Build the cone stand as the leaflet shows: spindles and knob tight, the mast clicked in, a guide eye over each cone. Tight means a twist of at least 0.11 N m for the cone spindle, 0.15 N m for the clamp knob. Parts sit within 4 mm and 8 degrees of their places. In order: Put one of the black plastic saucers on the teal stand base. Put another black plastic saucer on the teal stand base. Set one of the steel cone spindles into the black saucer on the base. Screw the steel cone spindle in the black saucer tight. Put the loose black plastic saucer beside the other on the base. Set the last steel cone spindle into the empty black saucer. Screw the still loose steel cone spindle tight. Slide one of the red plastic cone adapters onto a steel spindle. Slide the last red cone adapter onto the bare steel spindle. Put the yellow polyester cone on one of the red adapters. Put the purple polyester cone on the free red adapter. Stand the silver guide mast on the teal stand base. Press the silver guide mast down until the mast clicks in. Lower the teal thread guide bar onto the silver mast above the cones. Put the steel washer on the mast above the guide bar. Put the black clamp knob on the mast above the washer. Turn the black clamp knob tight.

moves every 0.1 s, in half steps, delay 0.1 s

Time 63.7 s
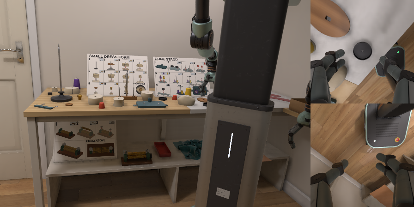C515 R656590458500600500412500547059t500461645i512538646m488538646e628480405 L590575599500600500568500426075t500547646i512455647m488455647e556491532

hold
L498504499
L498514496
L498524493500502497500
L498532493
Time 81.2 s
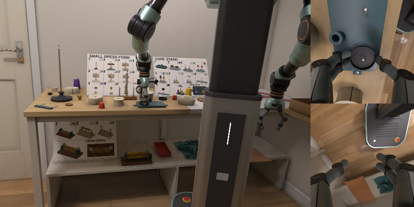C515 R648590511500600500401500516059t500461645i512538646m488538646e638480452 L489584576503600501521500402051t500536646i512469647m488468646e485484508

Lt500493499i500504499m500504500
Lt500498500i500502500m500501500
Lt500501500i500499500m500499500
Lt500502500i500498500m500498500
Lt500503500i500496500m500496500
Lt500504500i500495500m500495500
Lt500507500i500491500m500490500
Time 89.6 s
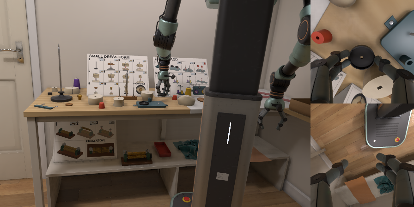C515 R648590511500600500401500516059t500461645i512538646m488538646e638480452 L516578606500600500437500422051t500534645i512466647m488466647e509494528

L480490403500516500500
L485490414500514500500
L485492426500512500500
L491494446500510500500
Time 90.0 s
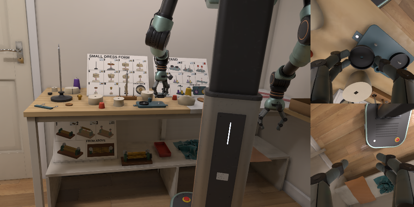C515 R648590511500600500401500516059t500461645i512538646m488538646e638480452 L512576586500600501429501430051t500534645i512466647m488466647e501492510

L494496468500506500500
L497498485
hold
hold
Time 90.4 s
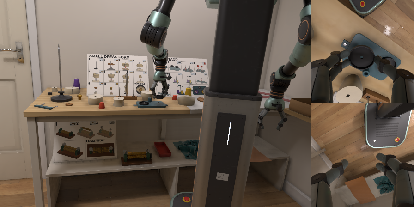C515 R648590511500600500401500516059t500461645i512538646m488538646e638480452 L511575580500600501426501433051t500534645i512466647m488466647e498490506

hold
hold
L502506499
L502512499
L502518499
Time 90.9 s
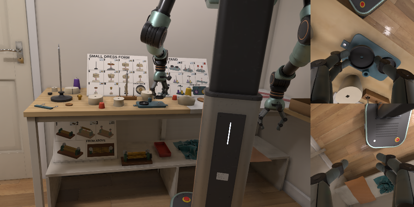C515 R648590511500600500401500516059t500461645i512538646m488538646e638480452 L511576580500600501426501432051t500534645i512466647m488466647e499491506

L503522498
L502518499
L500510500
L500506500
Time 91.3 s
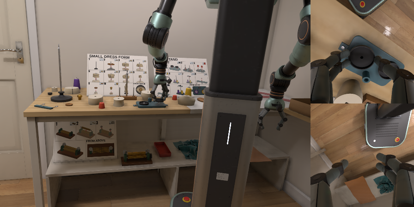C515 R648590511500600500401500516059t500461645i512538646m488538646e638480452 L511580580500600501426501432051t500534645i512466647m488466647e501491507

L498504501
L499502503
L499502503
L500504500
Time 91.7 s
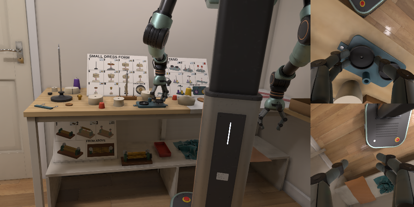C515 R648590511500600500401500516059t500461645i512538646m488538646e638480452 L511581580500600501426501432051t500534645i512466647m488466647e501492508

L501506497
L501508497
L502508499
L502510499
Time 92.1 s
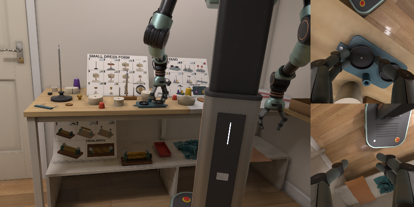C515 R648590511500600500401500516059t500461645i512538646m488538646e638480452 L511583580500600501426501432051t500534645i512466647m488466647e502492508

L500510500
hold
hold
Lt500492499i500507499m500507499
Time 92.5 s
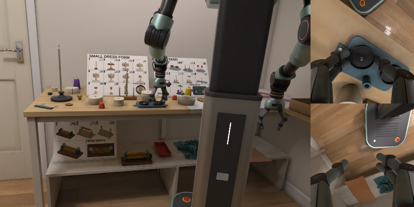C515 R648590511500600500401500516059t500461645i512538646m488538646e638480452 L511584580500600501426501432051t500534645i512466647m488466647e503492508

Lt500497500i500502500m500502500
Lt500501500i500499500m500499500
Lt500502500i500498500m500498500
Lt500503500i500497500m500497500
Lt500504500i500496500m500496500
Lt500508500i500492500m500492500
Lt500509500i500492500m500492500
Lt500508500i500492500m500492500
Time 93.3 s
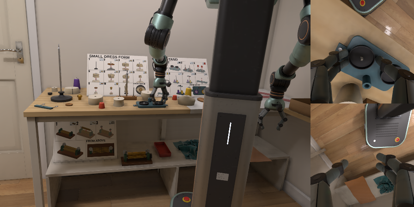C515 R648590511500600500401500516059t500461645i512538646m488538646e638480452 L511585580500600501426501432063t500540645i512460647m488461647e503492508

Lt500506500
Li500501500
Lt500497500i500503500m500502500
Lt500490500i500507500m500507500
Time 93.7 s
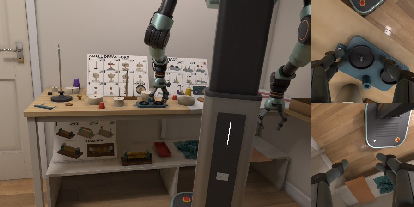C515 R648590511500600500401500516059t500461645i512538646m488538646e638480452 L511585580500600501426501432075t500547645i512455647m488456647e502492508

Lt500485499i500509499m500511499
Li500508499
Lt500495500i500505500m500503500
L501496502t500498500i500503500m500504500
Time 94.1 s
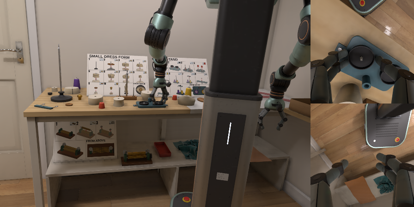C515 R648590511500600500401500516059t500461645i512538646m488538646e638480452 L511585580500600501426501432054t500535645i512464646m488465646e503492508

L501490502500502500500t500500501i500501500m500503500
L500478500500504500500t500496500i500504500m500505500
L494466499500508500500t500491498i500506499m500507499
L471456502500524500500t500489497i500508499m500508499
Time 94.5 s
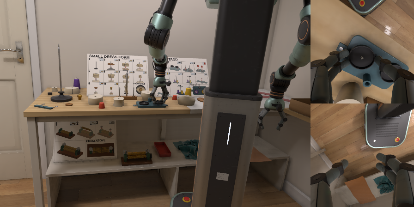C515 R648590511500600500401500516059t500461645i512538646m488538646e638480452 L511581580500600501425501434053t500535646i512465646m488466646e501491507

L444450510500540500500t500488498i500509499m500509499
L423454514498548501500t500489498m500510499
L412462514498552501500
L407462518500556500500
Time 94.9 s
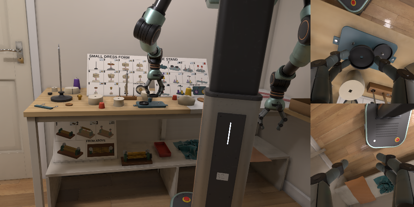C515 R648590511500600500401500516059t500461645i512538646m488538646e638480452 L498572582500600500409500459051t500534645i512466646m488466646e484484510

L409460521500556500500
L415454524500554500500
L420448528500552500500
L417450530498554501500
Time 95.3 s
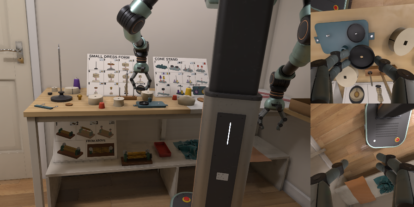C515 R647590511500600500401500516059t500461645i512538646m488538646e638480452 L478563587500600500400500500051t500534645i512466646m488466647e467471516

L415458531498556501500
L411468529500554500500
L408472531501556502500
L416466535501556502500
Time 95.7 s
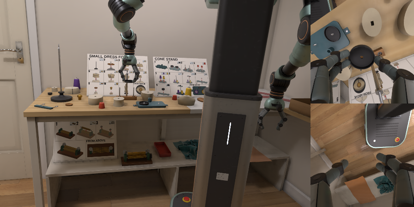C515 R647590511500600500401500516059t500461645i512538646m488538646e638480452 L459554594500600500408500540051t500534645i512466646m488466647e460461524

L428456540501554502500
L454446539501546502500
L483444537500536500500
L501454528498520501500
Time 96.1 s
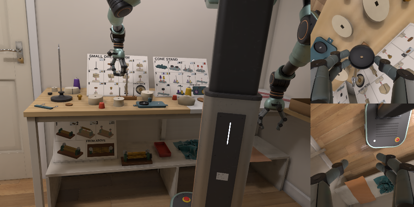C515 R647590511500600500401500516059t500461645i512538646m488538646e638480452 L446545603500600500429500570051t500534645i512466646m488466647e458456530

L506468517
L505482508
hold
hold
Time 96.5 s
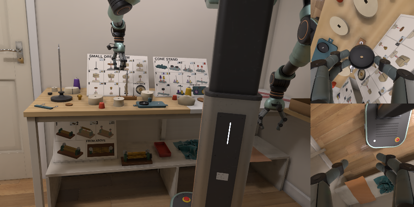C515 R648590511500600500401500516059t500461645i512538646m488538646e638480452 L446539606499600500433500574051t500534645i512466646m488466647e457456532

hold
hold
hold
L504496500
hold
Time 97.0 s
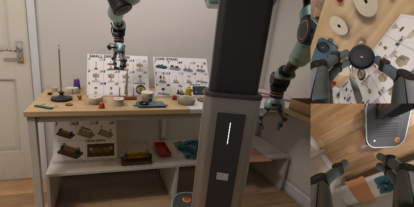C515 R647590511500600500401500516059t500461645i512538646m488538646e638480452 L446539606499600500433500574051t500534645i512466646m488466647e457456532

L503498498
hold
L503498498502502499500
hold
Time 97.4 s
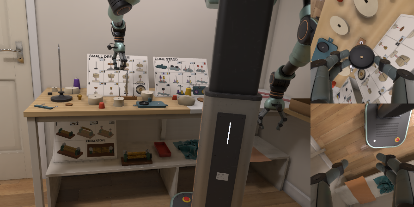C515 R647590511500600500401500516059t500461645i512538646m488538646e638480452 L447539606500600500433500574051t500534645i512466646m488466647e457455532

L502496499
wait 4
L502498499
hold
hold
hold
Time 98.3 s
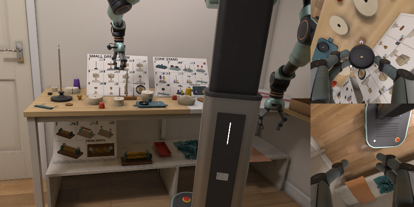C515 R647590511500600500401500516059t500461645i512538646m488538646e638480452 L447539606500600500433500575051t500534645i512466646m488466647e457455532

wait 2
L503506498500506500500
L505516497500514500500
L505528497500522500500
L506540498500526500500
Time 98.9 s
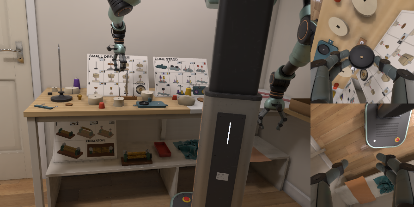C515 R647590511500600500401500516059t500461645i512538646m488538646e638480452 L447543606500600500441500581051t500534645i512466646m488466647e459459532

L504554500500516500500
L502564499
L502568499
L502566499
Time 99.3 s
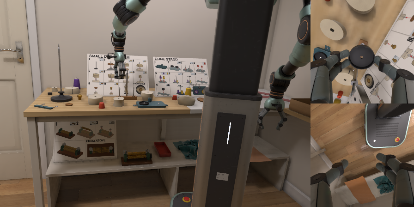C515 R647590511500600500401500516059t500461645i512538646m488538646e638480452 L447557606501600500447501585051t500534645i512466646m488466647e467469535

L503566498
L503564498
L503550501
L503536501
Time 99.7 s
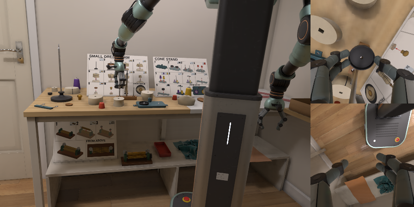C515 R647590511500600500401500516059t500461645i512538646m488538646e638480452 L447570606501600500447501585047t500531645i512467646m488469646e476475542

L502524499t500490498i500509499m500509499
L500510500t500493499i500508499m500508499
Lt500502502i500501501m500501501
Lt500500502i500502501m500502501
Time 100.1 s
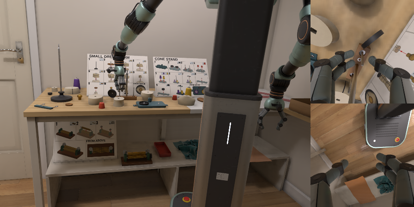C515 R647590511500600500401500516059t500461645i512538646m488538646e638480452 L447574606500600500447500585026t500521643i512477645m488479645e478476545

Lt500500502i500502501m500502501
Lt500497501
L502498499t500497500i500504500m500504500
Lt500498500i500504500
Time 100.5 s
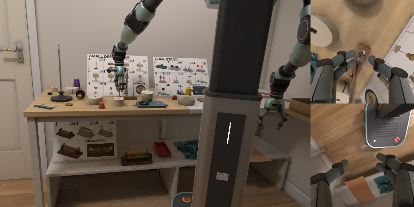C515 R647590511500600500401500516059t500461645i512538646m488538646e638480452 L447574606500600500447500585024t500520645i512479646m488480646e478476545

Lt500497499i500502500
Lt500499500i500502500
Lt500497500m500502500
Lt500494498i500504499m500505499
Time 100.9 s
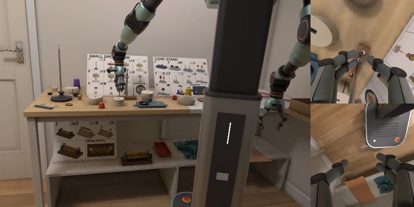C515 R647590511500600500401500516059t500461645i512538646m488538646e638480452 L447574606500600500447500585020t500518645i512481646m488482646e478476545

Lt500499500i500501500m500501500
Lt500502501i500500501m500498501
Lm500497501
Lt500503501
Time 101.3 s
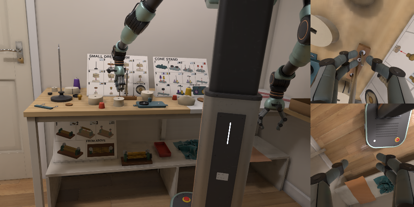C515 R647590511500600500401500516059t500461645i512538646m488538646e638480452 L447574606500600500447500585019t500518645i512482647m488483647e478476545

Lt500496500i500505500m500505500
Lt500495500
Li500506500
Lt500495500i500506500m500505500
Lt500495500i500505500m500505500
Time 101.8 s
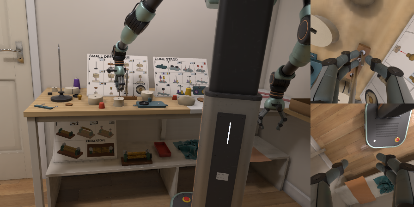C515 R647590511500600500401500516059t500461645i512538646m488538646e638480452 L447574606500600500447500585010t500514645i512487647m488487647e478476545

Lt500495500i500506500m500505500
Lt500495500i500506500m500506500
Lt500495500m500505500
Lt500497498i500502498m500503498
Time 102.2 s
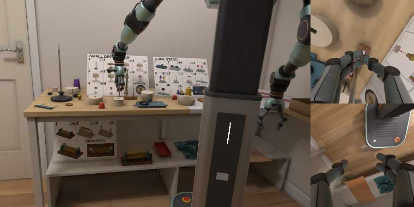C515 R647590511500600500401500516059t500461645i512538646m488538646e638480452 L447574606500600500447500585000t500509646i512494647m488492647e478476545

Lt500493496i500504497m500506496
L501498497t500491494i500505496m500509495
Lt500492496m500508496
Lt500492496i500504498m500509496
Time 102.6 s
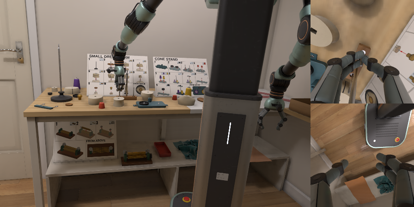C515 R647590511500600500401500516059t500461645i512538646m488538646e638480452 L447574606500600500447500585000t500506644i512497644m488492646e478476544

Lt500493497
hold
hold
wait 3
L499494498
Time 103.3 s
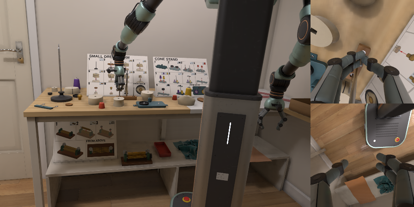C515 R647590511500600500401500516059t500461645i512538646m488538646e638480452 L447574606500600500447500585000t500507644i512498644m488492646e478476544

L501492497
L502488499
L502484499
L502478499
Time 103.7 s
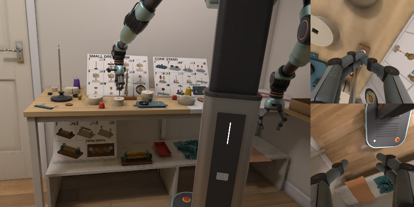C515 R647590511500600500401500516059t500461645i512538646m488538646e638480452 L447572606500600500447500585000t500507644i512498644m488492646e477475543

L501470497
L501462497500494500500
L500458496500484500500
L503464491500464500500
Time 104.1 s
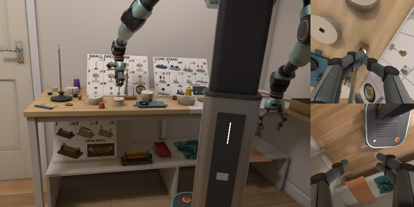C515 R647590511500600500401500516059t500461645i512538646m488538646e638480452 L447565606500600500442500582000t500506644i512498644m488492646e472473538

L501468487500444500500
L501472483500436500500
L500474478500436500500
L501478476500436500500
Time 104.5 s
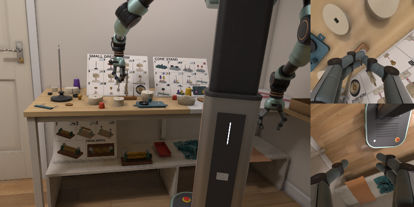C515 R647590511500600500401500516059t500461645i512538646m488538646e638480452 L447559602499600500413500549000t500506644i512498644m488492646e466468532

L500480474500436500500
L501482473500434500500
L501482473500434500500
L503484472500436500500
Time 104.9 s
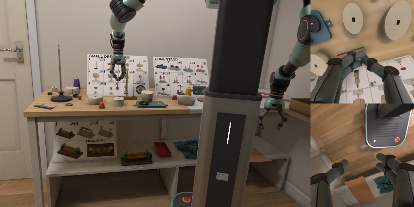C515 R647590511500600500401500516059t500461645i512538646m488538646e638480452 L447556597499600500400499501000t500506644i512498644m488492646e461462527

L506486472502436499500
L509488473501436497500
L514490474499436498500
L523494480500436500500
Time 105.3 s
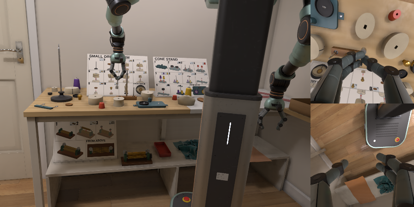C515 R647590511500600500401500516059t500461645i512538646m488538646e638480452 L448553591500600500411500455000t500506644i512498644m488492646e456455523

L528498484500434500500
L530500490500436500500
L530502495500436500500
L531506497499436498500m500510496
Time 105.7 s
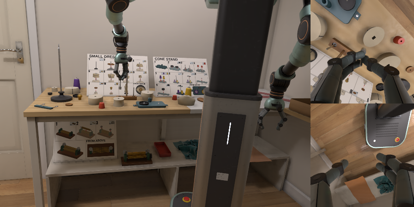C515 R647590511500600500401500516059t500461645i512538646m488538646e638480452 L454554589500600500443500418000t500506644i512498644m488492646e456454521

L531506499500436500500
L530506502500434500500
L533506503500434500500
L532506505500436500500
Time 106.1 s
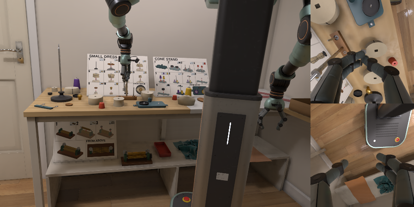C515 R647590511500600500401500516059t500461645i512538646m488538646e638480452 L461556589500600500488500401000t500506644i512498644m488492646e458459519

L529508505500436500500
L529508505500434500500
L529506505500434500500
L532506505500436500500
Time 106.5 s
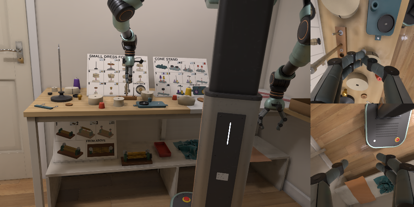C515 R647590511500600500401500516059t500461645i512538646m488538646e638480452 L467558590501600500536500407000t500506644i512498644m488492646e462464519

L532506505498436501500
L529506505498436501500
L529506505501434502500
L525504503501436502500
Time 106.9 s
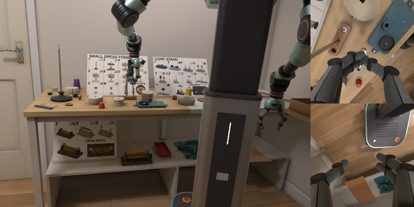C515 R647590511500600500401500516059t500461645i512538646m488538646e638480452 L473560591500600500576500435000t500506644i512498644m488492646e467470519

L521500496500436500500
L520498487500434500500
L519500478500436500500
L520502475500436500500
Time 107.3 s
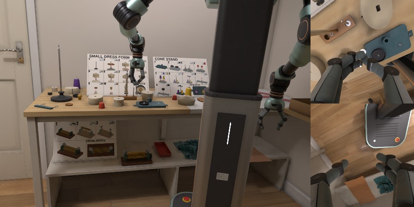C515 R647590511500600500401500516059t500461645i512538646m488538646e638480452 L477560589500600500597500477000t500506644i512498644m488492646e468471516

L521502474500436500500
L523502476500436500500
L521502477500434500500
L521502477500436500500
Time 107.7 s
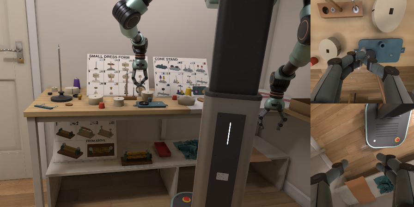C515 R647590511500600500401500516059t500461645i512538646m488538646e638480452 L482561584500600500597500526000t500506644i512498644m488492646e468471512

L521502477500436500500
L521502477500444500500
L521502477500452500500
L519502478500472500500
